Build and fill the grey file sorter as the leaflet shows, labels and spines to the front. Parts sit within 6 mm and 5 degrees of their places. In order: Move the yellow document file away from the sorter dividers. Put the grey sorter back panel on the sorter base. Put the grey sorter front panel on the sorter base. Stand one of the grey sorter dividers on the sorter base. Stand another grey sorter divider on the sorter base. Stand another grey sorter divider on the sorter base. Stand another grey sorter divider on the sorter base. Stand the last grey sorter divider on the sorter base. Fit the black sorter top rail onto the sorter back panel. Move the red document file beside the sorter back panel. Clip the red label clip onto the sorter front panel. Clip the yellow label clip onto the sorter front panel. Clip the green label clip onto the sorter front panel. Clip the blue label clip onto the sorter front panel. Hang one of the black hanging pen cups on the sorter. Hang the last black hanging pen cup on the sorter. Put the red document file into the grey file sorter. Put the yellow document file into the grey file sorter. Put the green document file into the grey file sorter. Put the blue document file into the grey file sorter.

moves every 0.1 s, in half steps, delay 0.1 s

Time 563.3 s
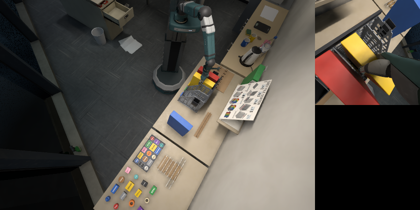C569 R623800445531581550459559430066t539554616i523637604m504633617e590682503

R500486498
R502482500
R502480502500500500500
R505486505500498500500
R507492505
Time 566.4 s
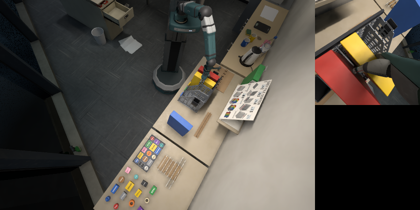C569 R624800446531580551460559430088t551539621i526640601m504643612e591682503

R494500501t500498500i500499501
R489494504t500498500
R491472504500502500500
R493448503t500498500
R496434501t500499499
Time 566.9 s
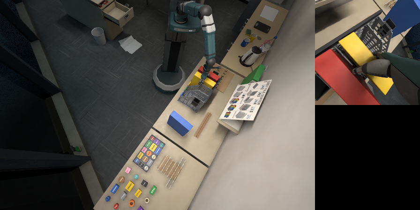C569 R623797447531580551460559431090t551537620i526641600m504642612e590680504

R498428500t499506499
R497428495500498500500t499510498
R493432484498496500500t498511498
R476452455491492496500
R459472425483486495500
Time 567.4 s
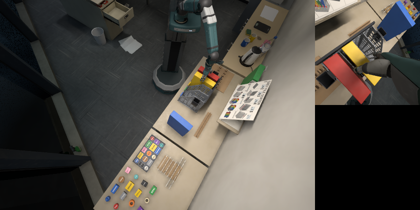C569 R622781446531581550460559430084t550542619i526640601m504642612e587670510

R449478413478484496500
R448476417476486496500t500502500
R459484437480490498500
R469494456486494499500t500501500
R484500475t500498500
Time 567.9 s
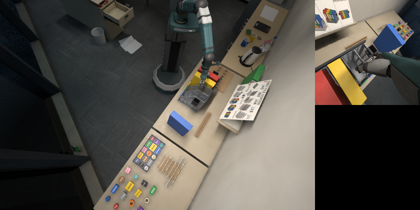C569 R611773427529587540471547417078t549548618i526640601m504642612e580672506

hold
hold
Rt500501500
hold
Rt500502499
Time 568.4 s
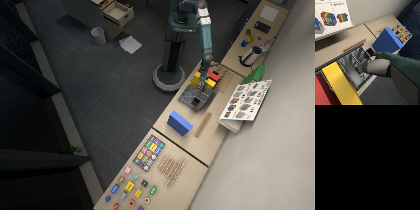C569 R608773423528589536472544414080t549547618i526640601m504642612e579673505

Rt501500500i500499502
Rt500489504i499491509m500495504
Rt486468509i497479517m500483509
Rt474456508i496470520m500476511
Rt472454502i497478513m500475509
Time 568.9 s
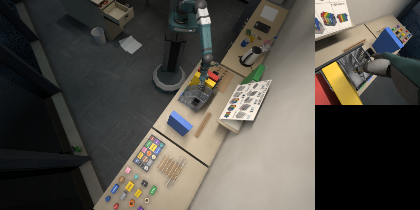C569 R608773423528589536472544414082t547537622i525632609m504637616e579673505

Rm500483505
Rt491481496i499493503m500488502
Rt494490497m500493500
Rt495494498m500496500
hold
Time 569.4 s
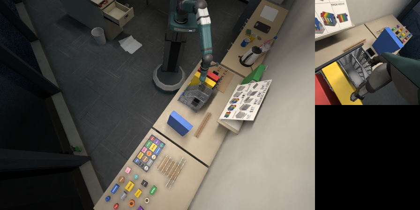C569 R608773422528589536472544414096t519491624i521607623m504608625e579673505

B501500505
B503500515
B506500526
R502500500 B508500535
R502500500 B510500544
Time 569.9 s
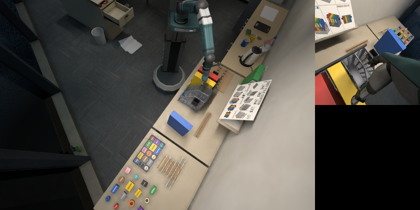C569 R614773423527589537475544413096t515487623i521606624m504607625e582673505

R502500500 B511501552
B513501560
R502500500 B514501566
B516501571
B517501576
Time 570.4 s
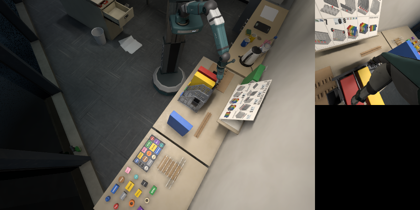C569 R647773431519589542493544410096t515487623i521606624m504607625e599673504

R500500502 B518501579
B518501582
B518501583
B518502582
B518501580
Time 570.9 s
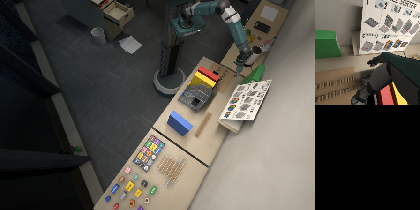C569 R690773453506589546520544412096t515487623i521606624m504607625e622672509

B517501577
B516501573
B515501569
B514501562
B512501555
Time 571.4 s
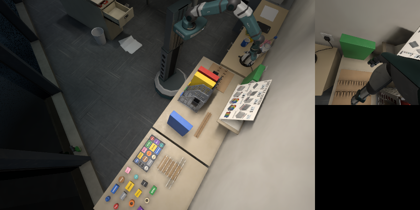C569 R720773481494589546541544420096t515487623i521606624m504607625e643672519

R500500498 B510501546
B508501538
R498498500 B507501528
B504500518
R498500498 B502500508
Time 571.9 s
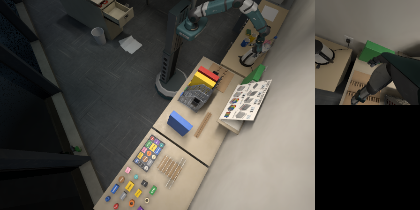C569 R738773506485589543556544429096t515487623i521606624m504607625e653673528

R498500498
hold
R500500498
hold
hold
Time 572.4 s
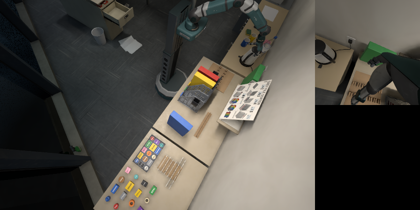C569 R739773508485589543556544430096t515487623i521606624m504607625e654673529

hold
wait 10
R507504483497496495500t500511501i500491501m500489500
R517510462494492491500m500488500
R526520446490488488500t500509501i500492501
R532530435487484483500i500498500m499500500
